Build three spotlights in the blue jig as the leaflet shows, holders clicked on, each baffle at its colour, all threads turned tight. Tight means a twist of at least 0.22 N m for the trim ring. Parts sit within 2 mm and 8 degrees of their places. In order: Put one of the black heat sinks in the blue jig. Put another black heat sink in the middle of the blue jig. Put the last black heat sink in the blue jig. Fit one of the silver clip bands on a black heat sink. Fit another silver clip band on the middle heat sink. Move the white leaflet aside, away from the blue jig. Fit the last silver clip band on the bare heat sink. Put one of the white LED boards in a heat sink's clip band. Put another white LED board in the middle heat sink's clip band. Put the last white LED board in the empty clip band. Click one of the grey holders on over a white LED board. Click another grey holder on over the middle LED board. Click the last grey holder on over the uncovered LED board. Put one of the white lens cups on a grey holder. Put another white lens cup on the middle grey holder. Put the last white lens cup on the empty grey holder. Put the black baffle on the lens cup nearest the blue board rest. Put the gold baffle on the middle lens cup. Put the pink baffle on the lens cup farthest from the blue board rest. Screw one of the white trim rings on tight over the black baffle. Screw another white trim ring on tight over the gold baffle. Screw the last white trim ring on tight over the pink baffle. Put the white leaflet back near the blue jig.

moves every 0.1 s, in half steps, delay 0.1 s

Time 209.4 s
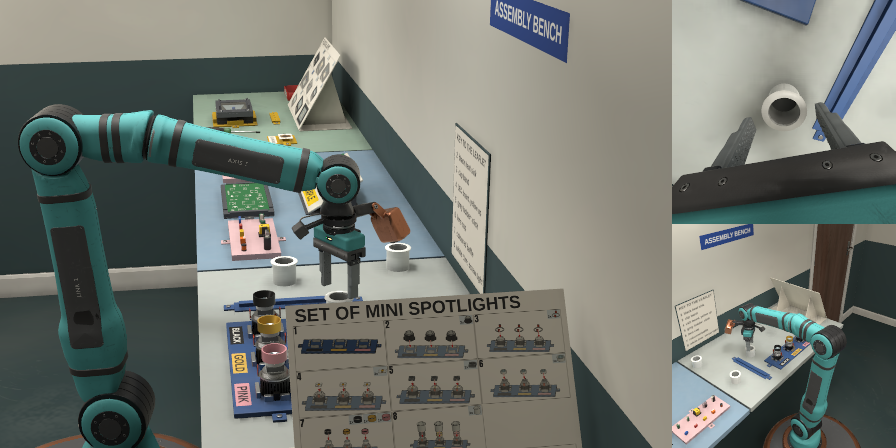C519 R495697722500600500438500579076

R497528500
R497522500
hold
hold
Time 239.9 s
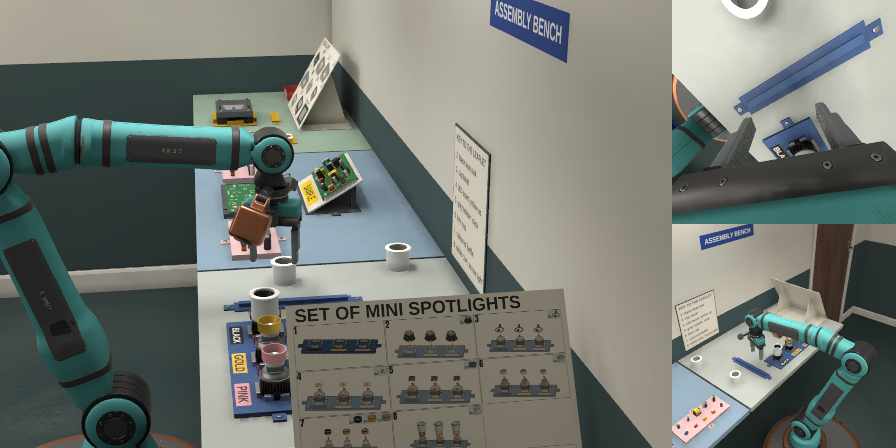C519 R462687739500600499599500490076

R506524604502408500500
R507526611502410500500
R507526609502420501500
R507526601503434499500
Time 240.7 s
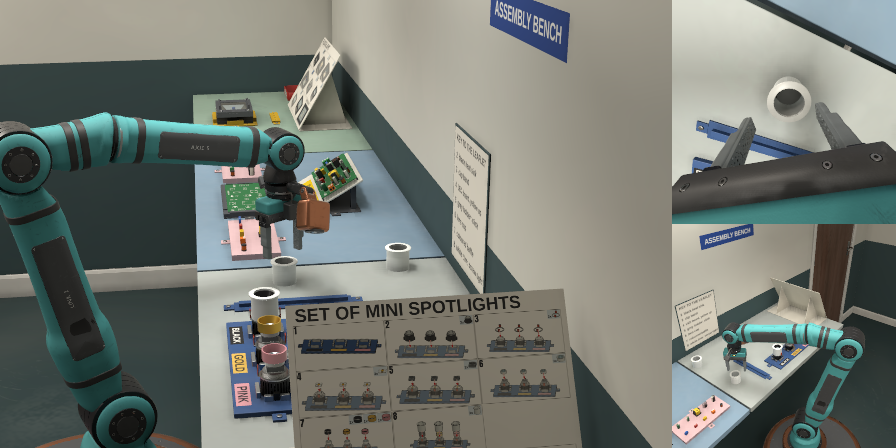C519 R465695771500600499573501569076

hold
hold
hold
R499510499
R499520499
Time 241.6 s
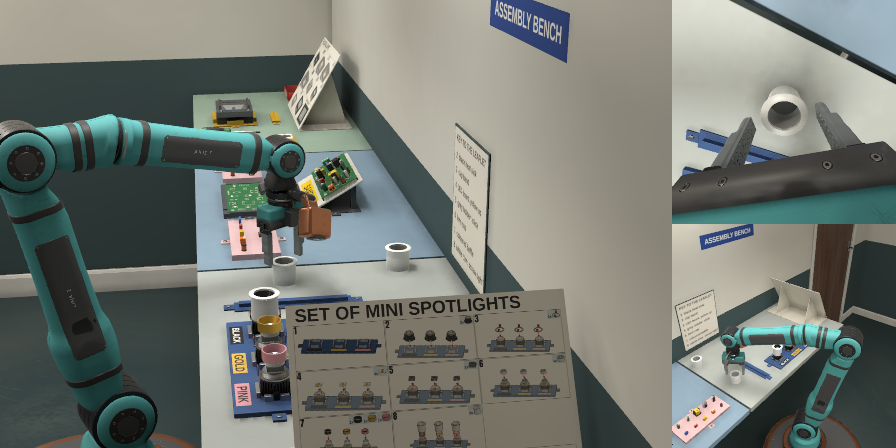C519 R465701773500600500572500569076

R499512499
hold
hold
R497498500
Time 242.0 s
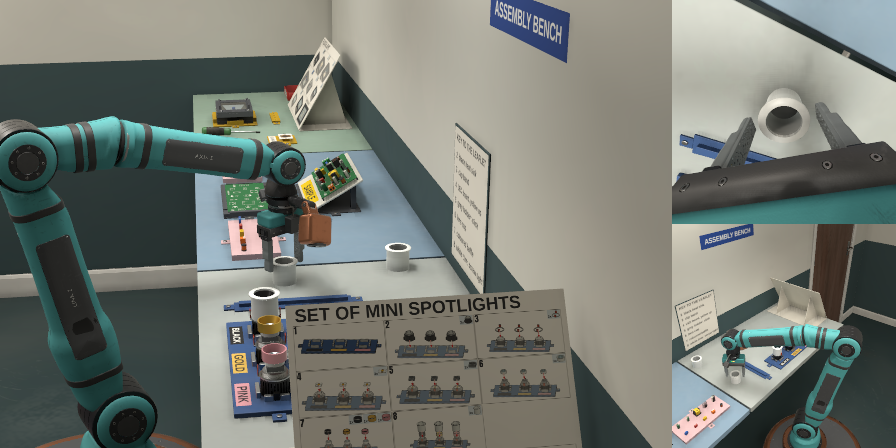C519 R465703773500600500572500569076

R497498500500498500475
hold
hold
hold
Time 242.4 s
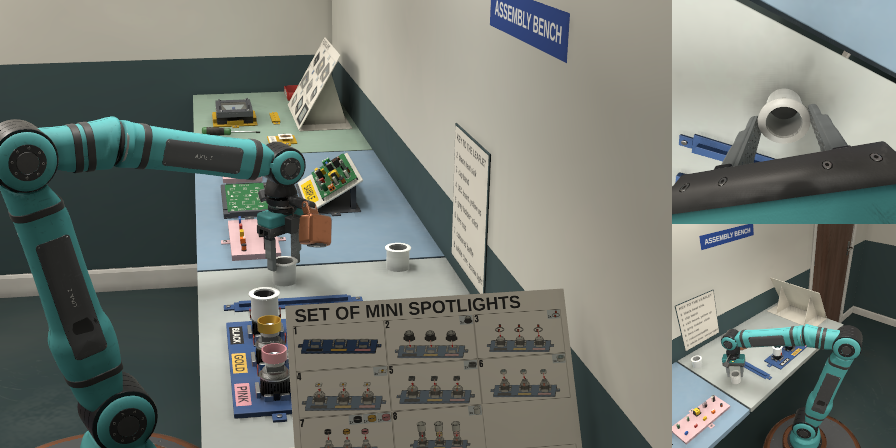C519 R465703773500600500572500570059

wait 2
R499480499
R499458496500498500500
R498426479500486500500
R498406456500470500500
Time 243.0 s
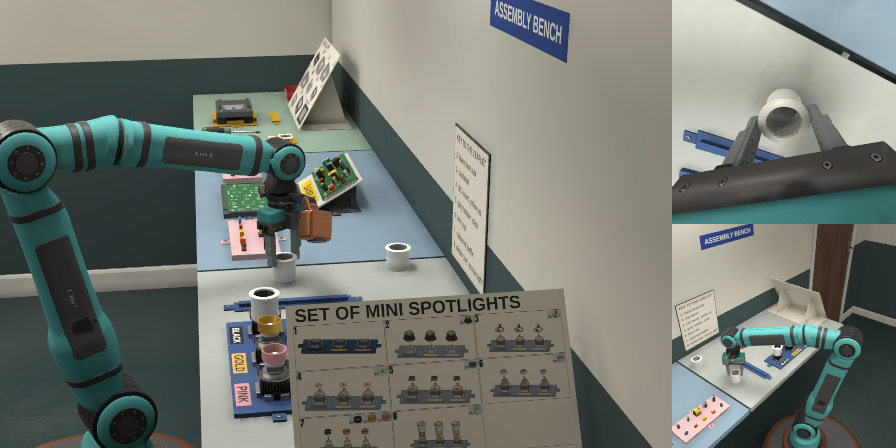C519 R465699773500600500571500570059

R497406425500450500500
R496418402499436498500
R497436385499422498500
R496450377499414498500
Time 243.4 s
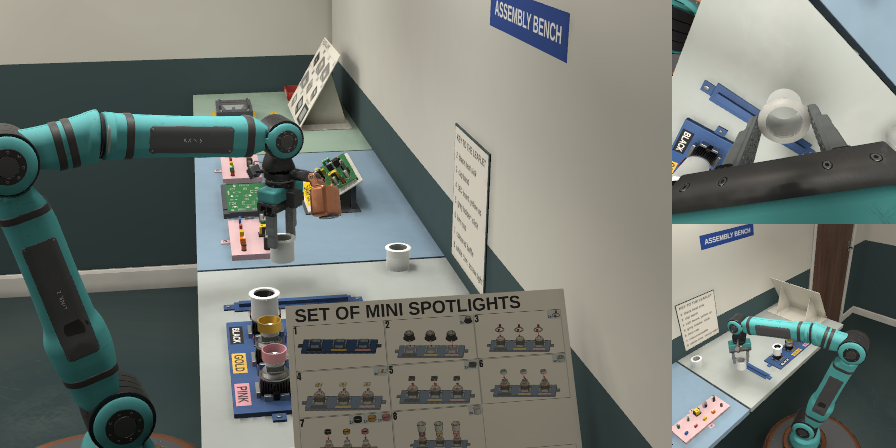C519 R465684760500600500547500589059

R497462375499408498500
R496470374498406499500
R496474377498406498500
R495478380498406500500
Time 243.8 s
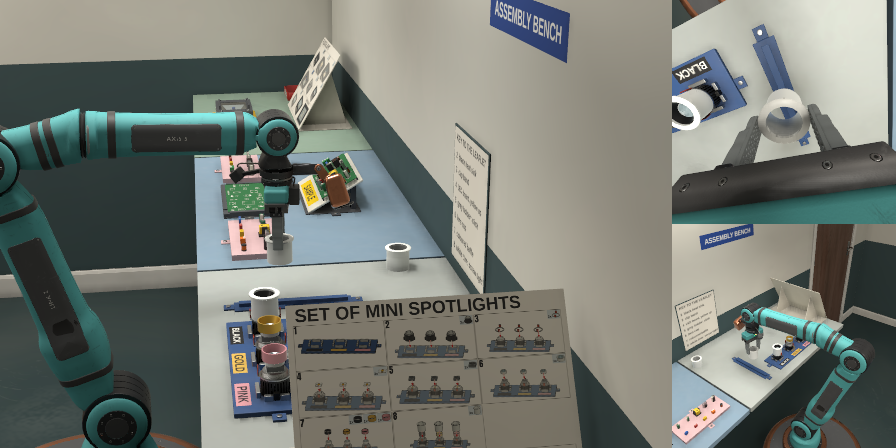C519 R464677738500600501493499600059

R496480382498406500500
R496484381498406499500
R497486378498404499500
R497488376497404501500
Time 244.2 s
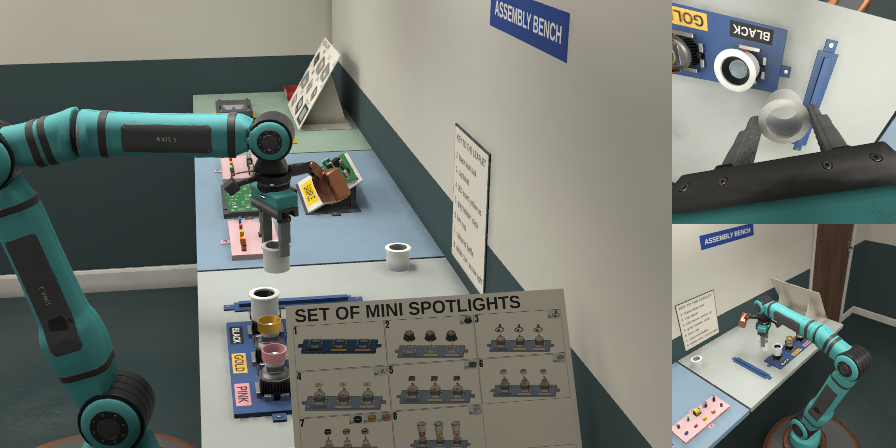C519 R464674718500600501441499581059

R496490371497406500500
R497492367497408500500
R497496364497414499500
R497500364498420501500
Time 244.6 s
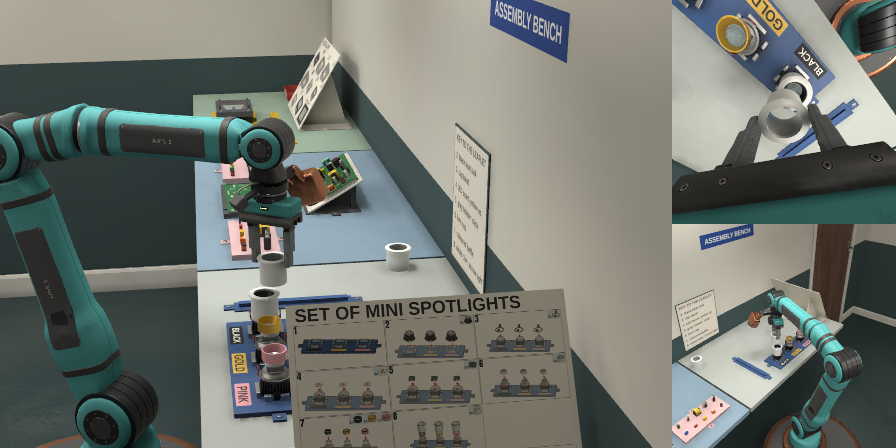C519 R463672696501600501407500536059

R496508371496434501500
R496516385496448501500
R496522416498468500500
R497526448498484502500
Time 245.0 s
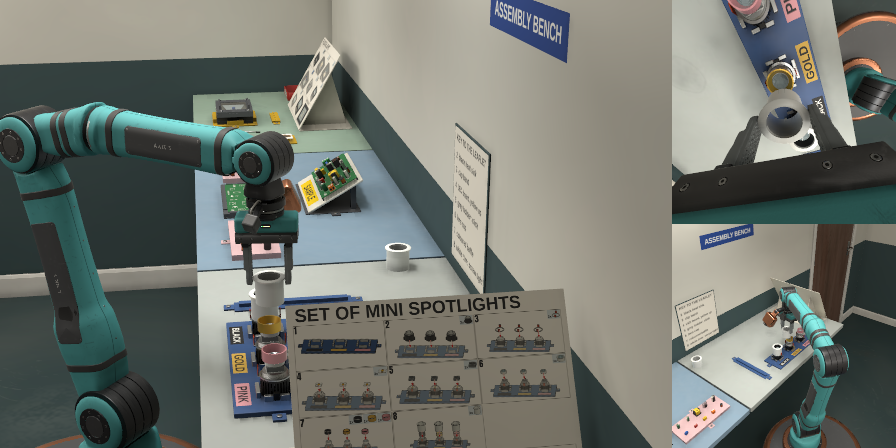C519 R463674675501600501400501499059

R499520474498494502500
hold
hold
hold
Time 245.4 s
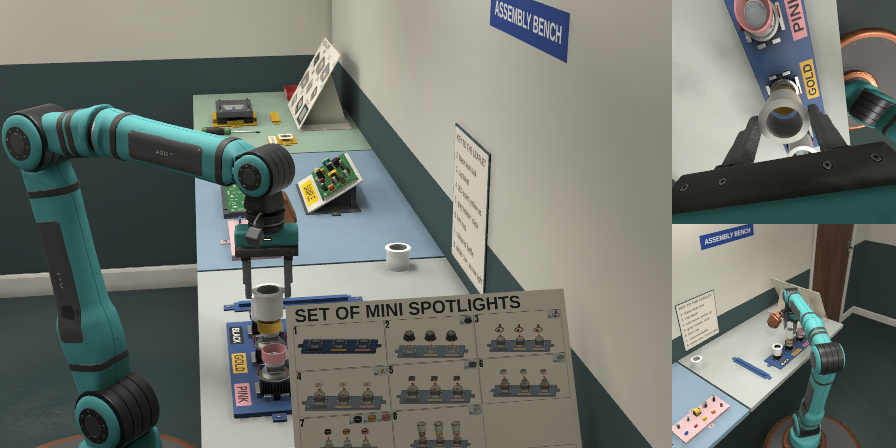C519 R463677670500600500400500494059

hold
R498502500
R498504500
R498508500
R498510500
R498512500
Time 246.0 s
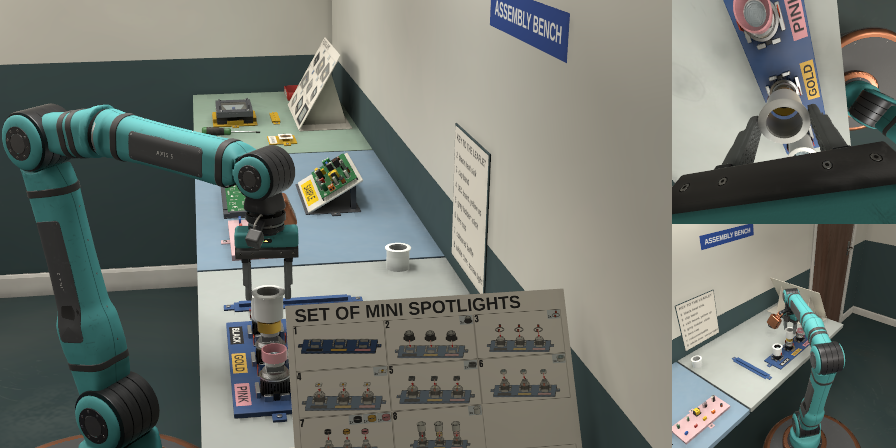C519 R463679670500600500400500494059

R498516500
R498522500
R498528500
R498532500
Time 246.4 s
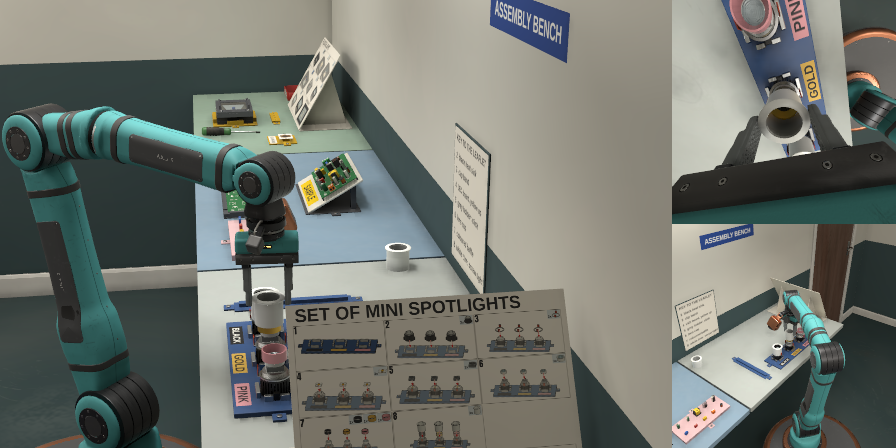C519 R463681670500600500400500494059

R498532500
R498528500
R498524502
R498520502
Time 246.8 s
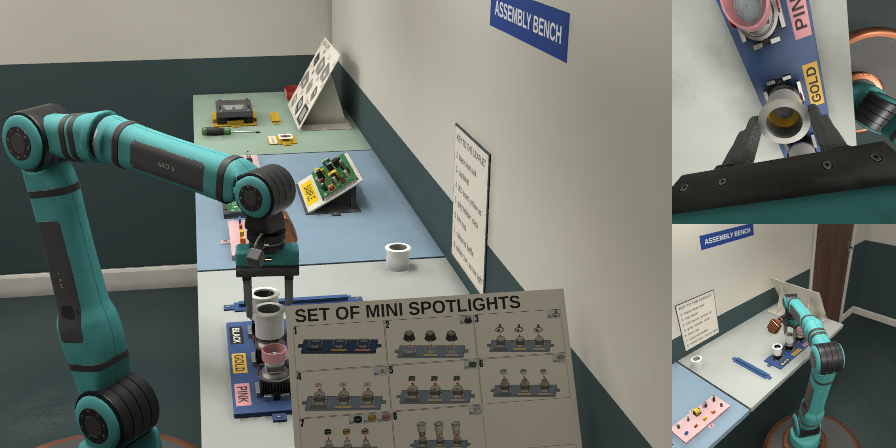C519 R463687670500600500400500494059

R498516500
R498510500
hold
hold
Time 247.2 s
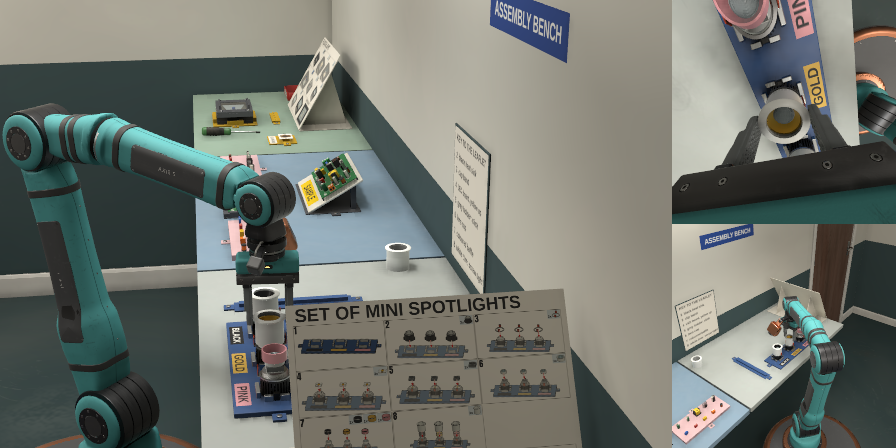C519 R463690670500600500400500494059

R498502500500544500500
R498502500500586500500
R498502500500618498500
R498502500500628498500
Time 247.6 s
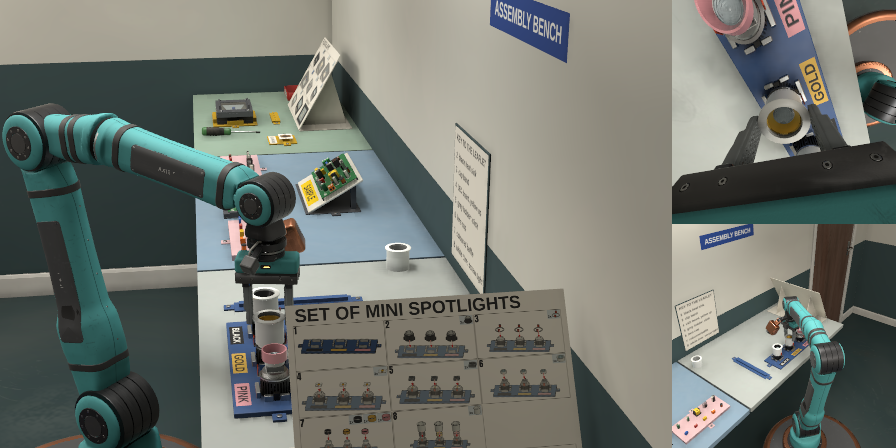C519 R463690670499600500403500524059

R498502501499630498500
R499502498500630500500
R499500499500630500500
R498500499498630499500
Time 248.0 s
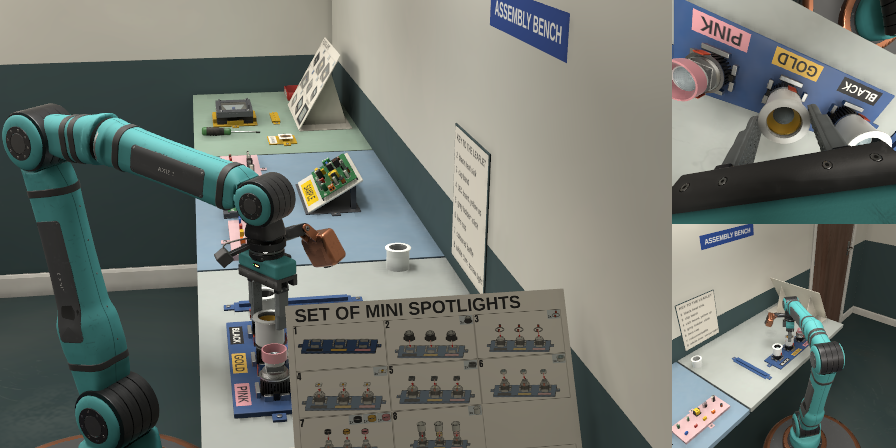C519 R463690670500600500440500580059

R498502499498630499500
R498502499499630498500
R498500500500632500500
R498500500500632500500
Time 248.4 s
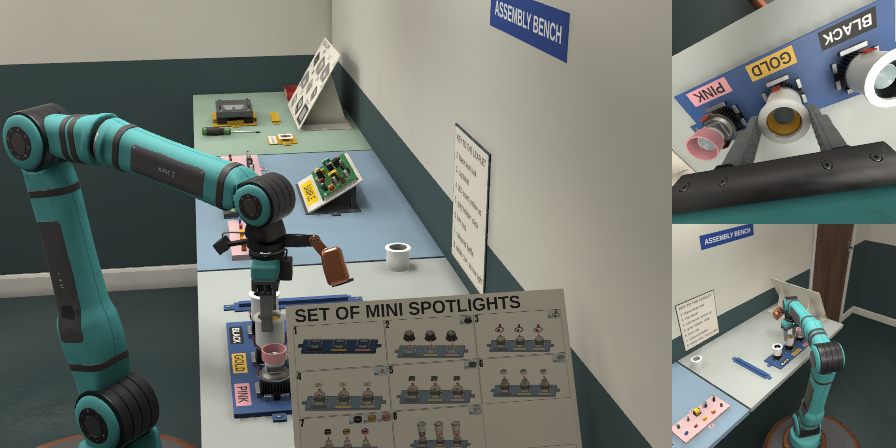C519 R463690670500600501522499597059

R497500499498630501500
R499500498498630501500
R499500498500630500500
R498500499500630500500
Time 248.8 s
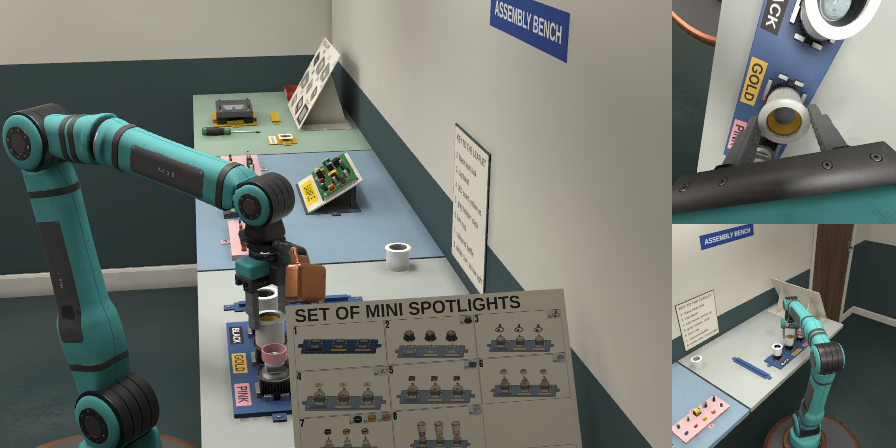C519 R463690670500600500579500561059

R498500499500630500500
R498500499499630502500
R498500500500632502500
R498500498500632502500
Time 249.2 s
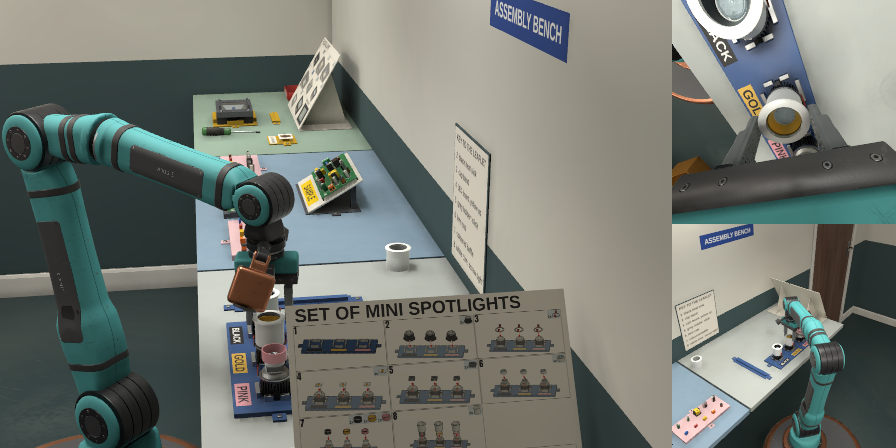C519 R463690670501600500599500488059

R497500499500630500500
R497500499500630500500
R497500500500630500500
R498500499502630501500
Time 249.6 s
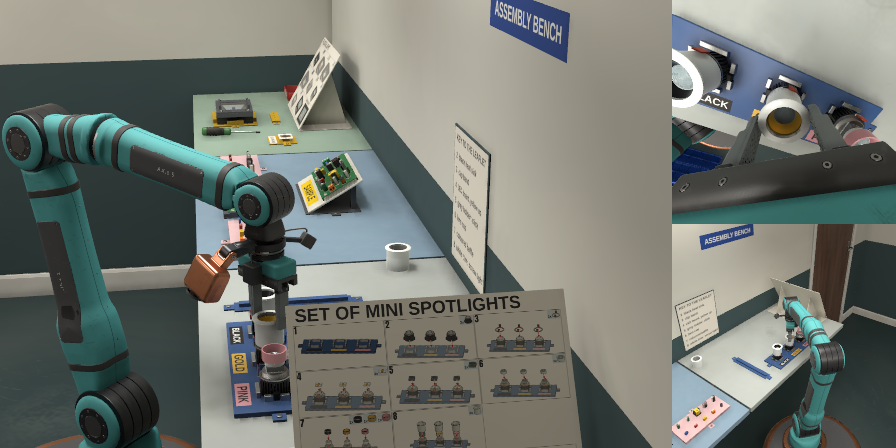C519 R463690670501600500554499416059

R498500499502630501500
R498500499502624501500
R498500500500588500500
R498500500500546500500
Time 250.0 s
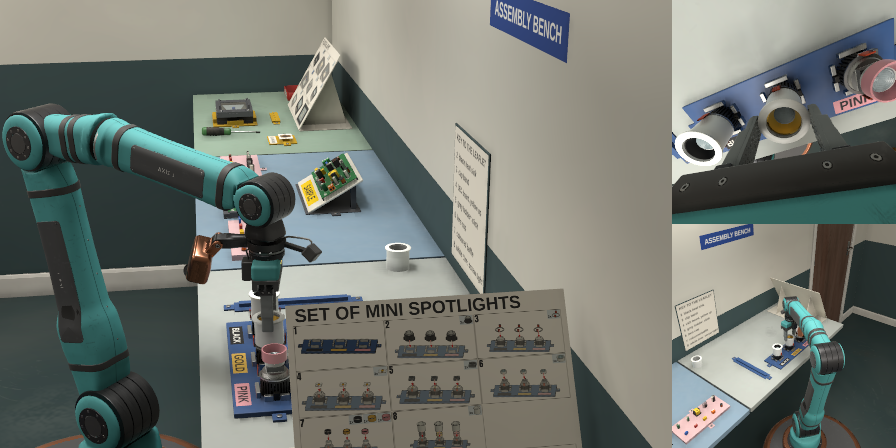C519 R463691670500600500489500401059

hold
hold
hold
hold
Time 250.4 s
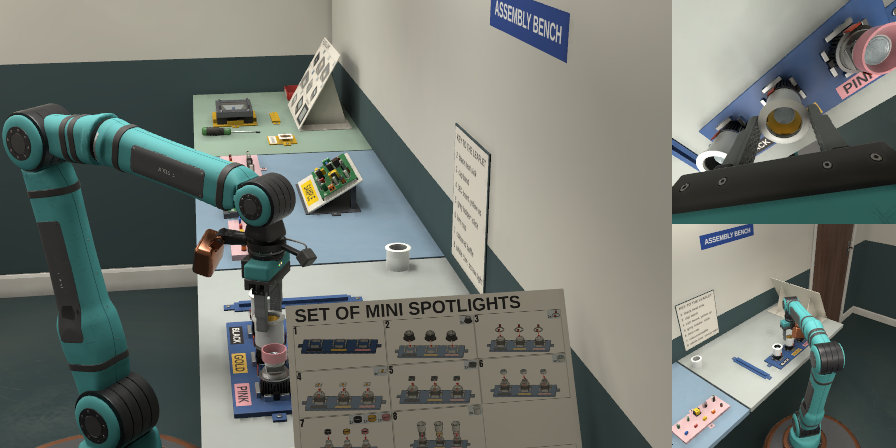C519 R463691670500600500470500405059

R496498501500500500511
R497498503500492500500
R497498503500454500500
R499498502500410500500
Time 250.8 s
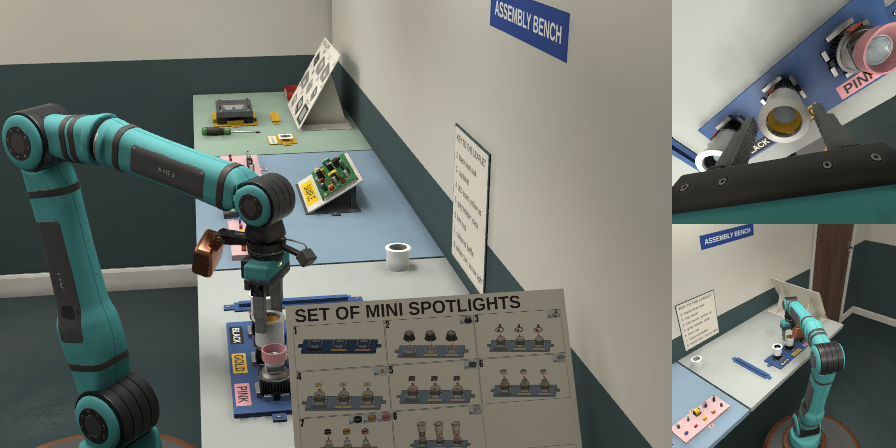C519 R463691671500600500473500404070

R498498500500380500500
R498498500500368500500
R498496500500364500500
R497498501500362500500
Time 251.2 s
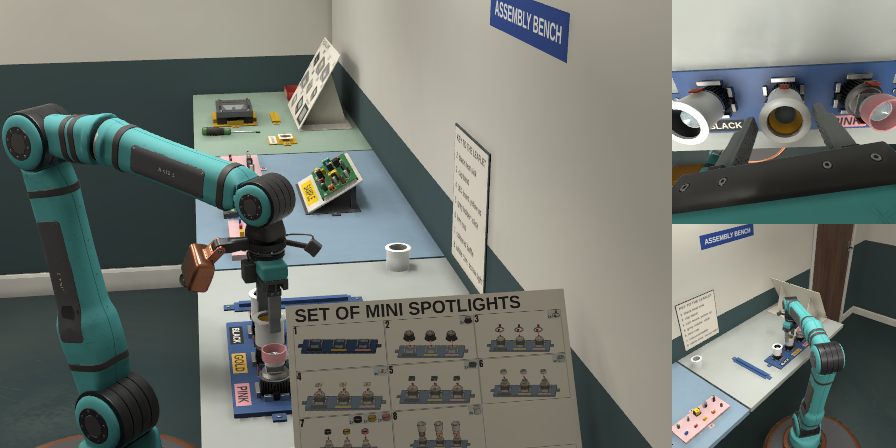C519 R463691671500600500541500409070

R497498501498362499500
R497498500499362499500
R497498500499364498500
R498498501500364500500
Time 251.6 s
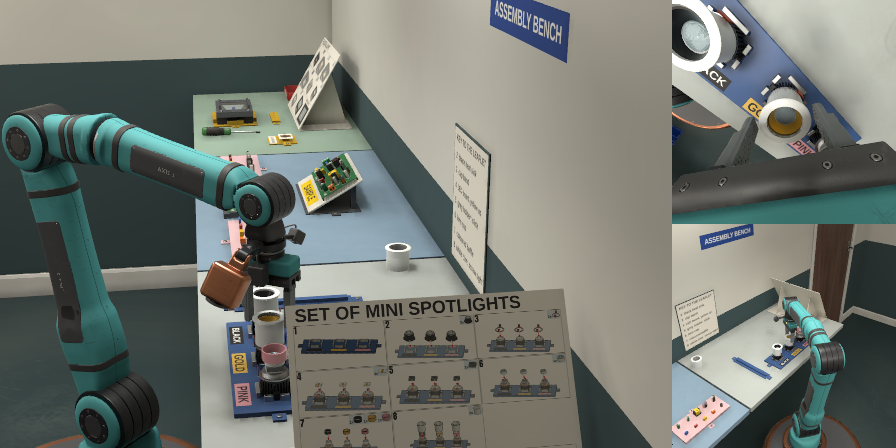C519 R463691671500600500598500479070

R498498500500364500500
R498498500500364498500
R498498500500364498500
R497498501501362498500
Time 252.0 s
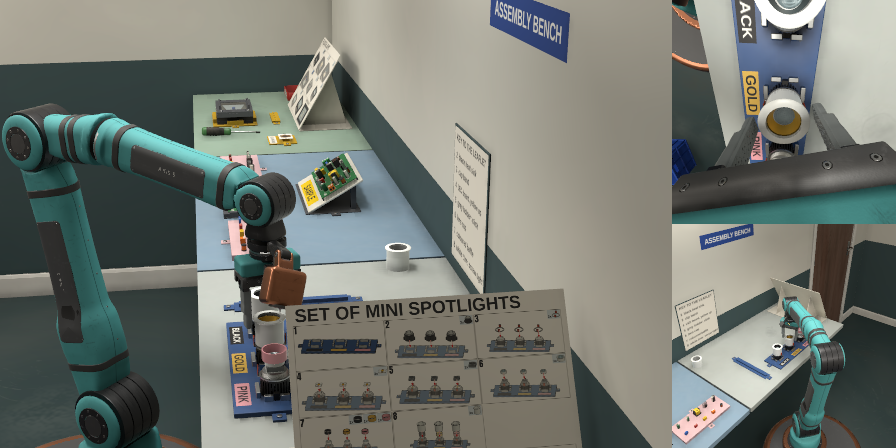C519 R463691671500600500587500549070

R497498500500362500500
R497498500500364500500
R497498499500364500500
R498498501502364499500
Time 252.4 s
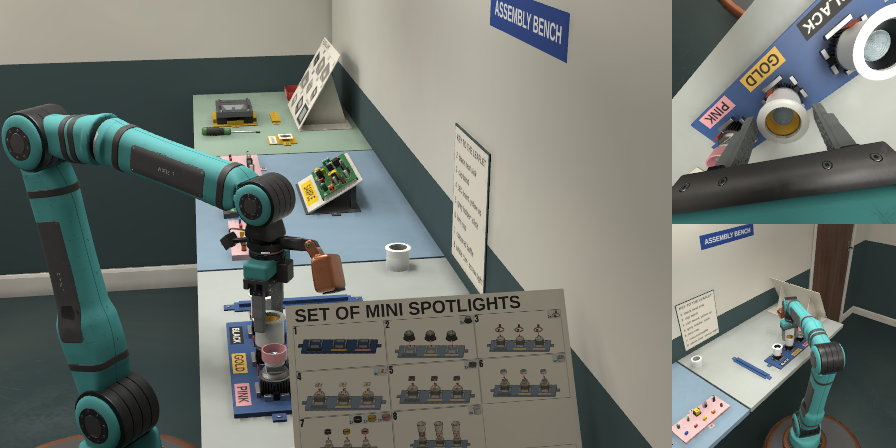C519 R463691671500600500523500597070

R498498500502362498500
R498498500500364498500
R498498499500364500500
R498498499500364500500
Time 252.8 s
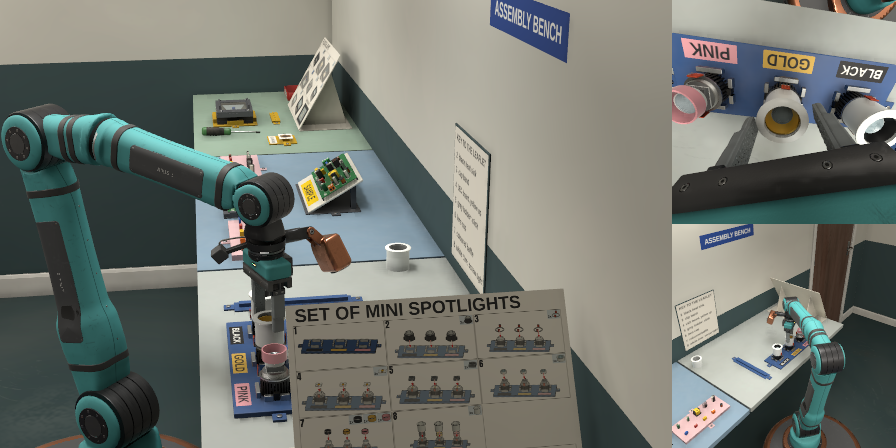C519 R463691671500600500436501577070

R500498500500362500500
R500498500500362500500
R498498501500364500500
R498498500500364502500
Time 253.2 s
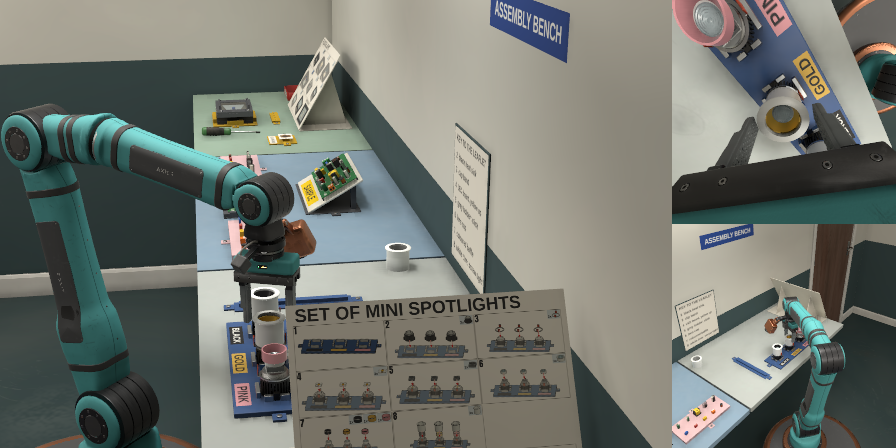C519 R463691671501600500401501515070

R498498500500364502500
R498498500500370502500
R498498499500408500500
R497498501500452500481
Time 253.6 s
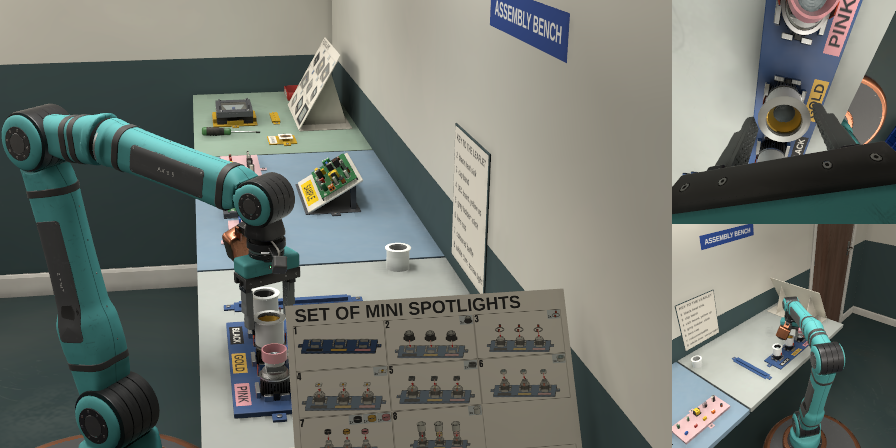C519 R463691671500600500424500435070

R497500500
R497502500500506500500
R497502500500548500500
R497502500500592500500
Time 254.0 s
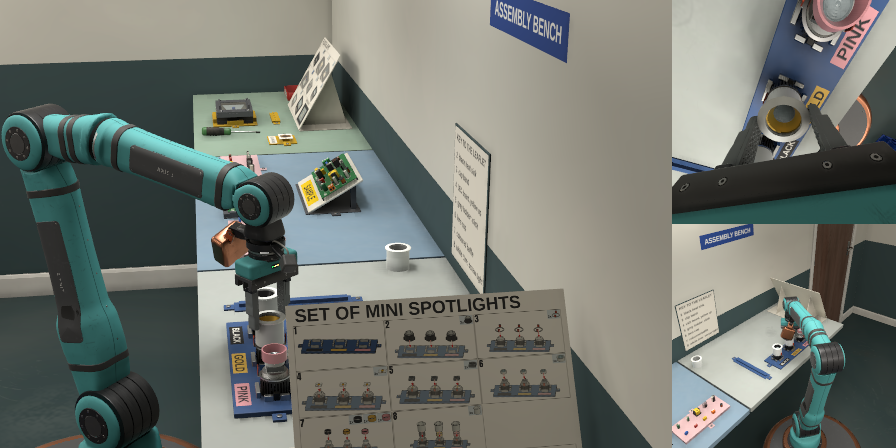C519 R463691671501600500424501435059

R498502499500622500500
R498502499500634500500
R498502499500638500500
R498502500500640500500
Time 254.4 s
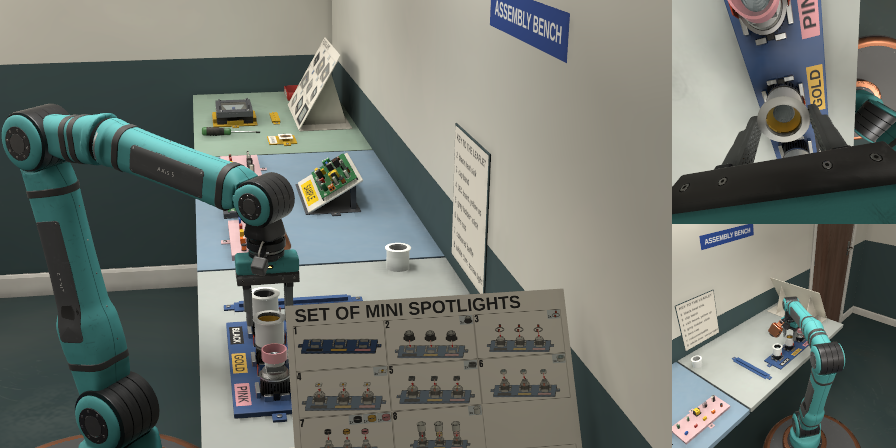C519 R463691671500600500400500495059

R498502500500640500500
R496502501500638500500
R496502500502638499500
R496502501503638500500
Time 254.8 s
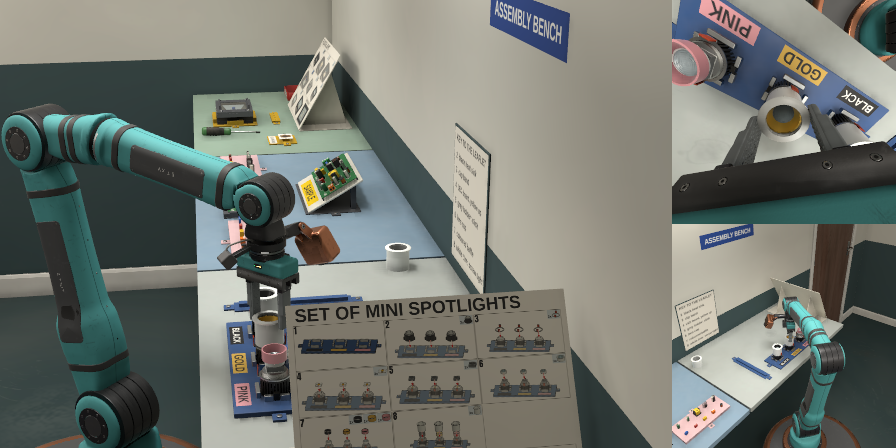C519 R463691671500600500429501570059

R497502500502640501500
R497502501502640501500
R498500501500640500500
R496500502500638500500
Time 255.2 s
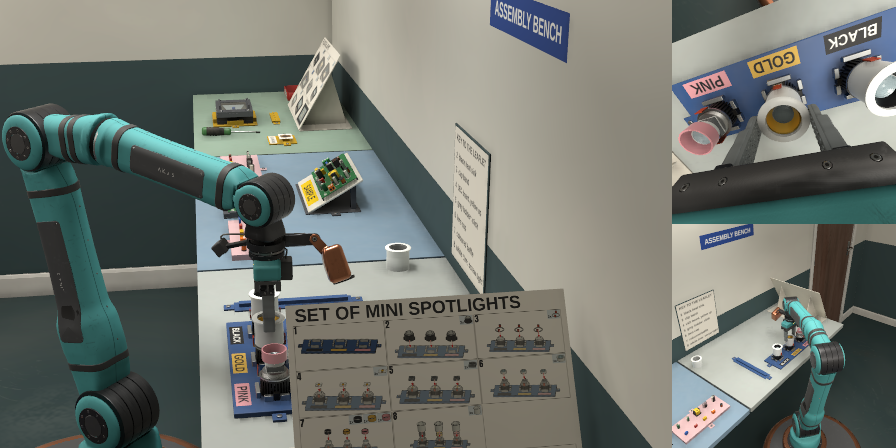C519 R463691671500600500514500599059

R496500503500638500500
R498500501500638500500
R498500501500640500500
R499500501501638501500
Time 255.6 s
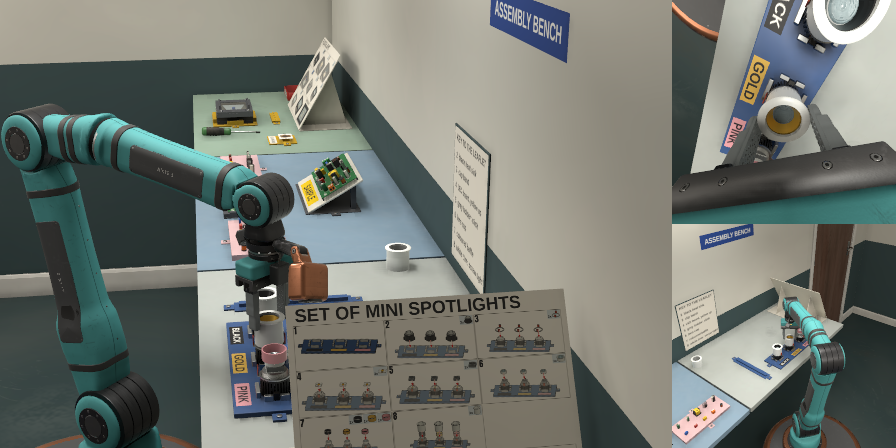C519 R463691671500600500576500565059

R499500502500638500500
R497500501500638500500
R498500502500638500500
R498500500500636500500
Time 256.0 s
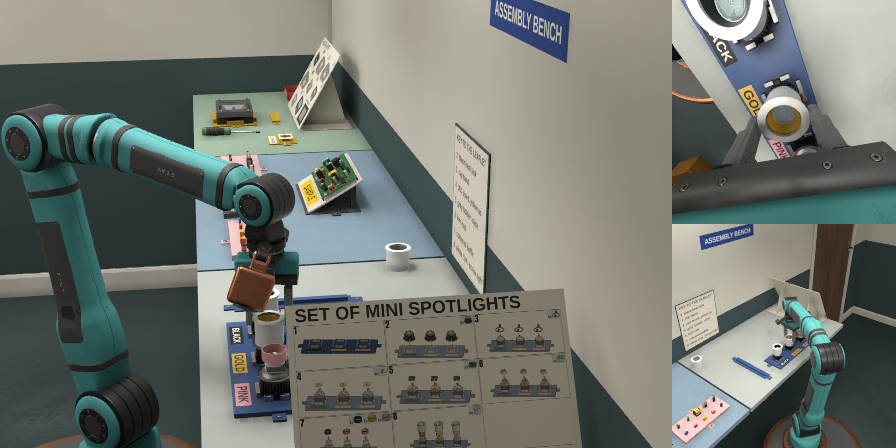C519 R463691671500600500597500476059

R500500500502636500500
R500500500502636499500
R500500500500638500500
R499500502500638500500
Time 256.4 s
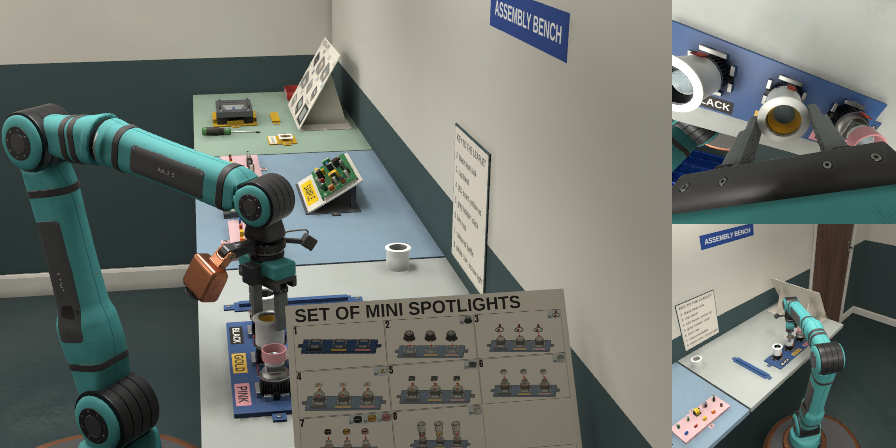C519 R463691671500600500558500418059

R498500499500636500500
R498500499501628498500
R498500500500590500500
R498498500500548500500
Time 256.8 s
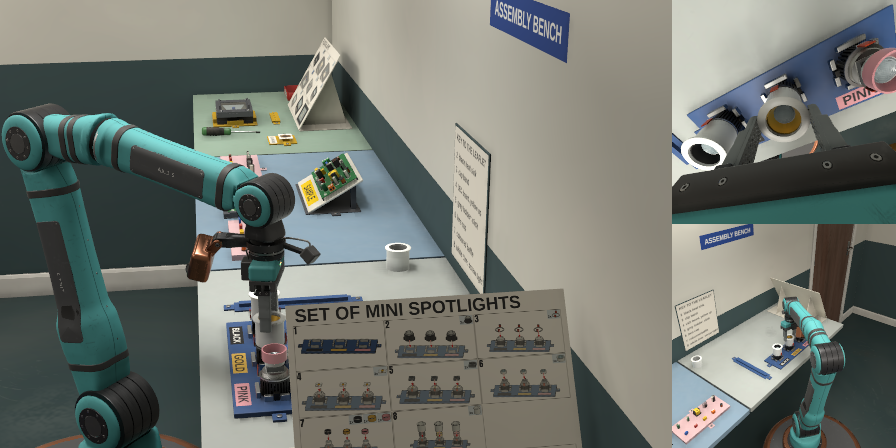C519 R463691671500600500482500402059

hold
hold
hold
hold
R497498499500500500511
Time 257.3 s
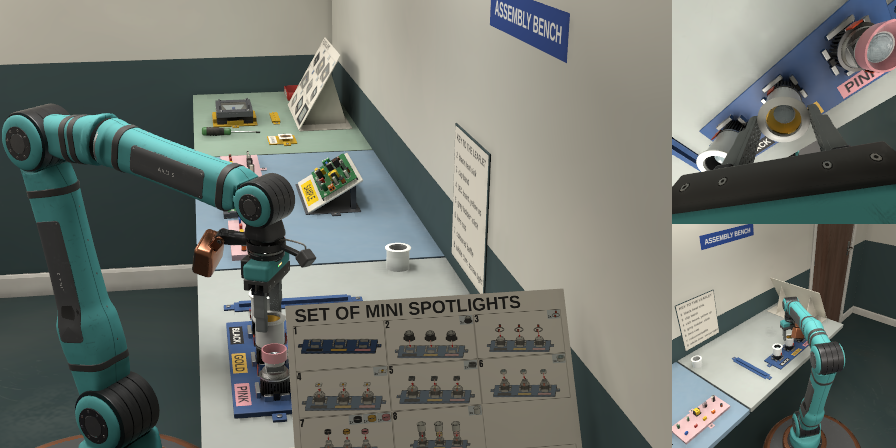C519 R463691671500600500469500405059

hold
hold
hold
R498498501500474500500
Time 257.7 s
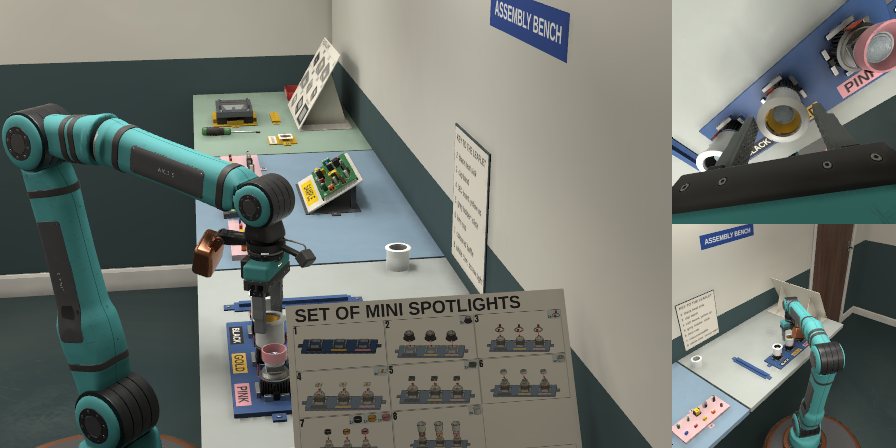C519 R463691671500600500469500405070

R498498501499430498500
R498498501499392498500
R498498500500372500500
R498498500498366500500
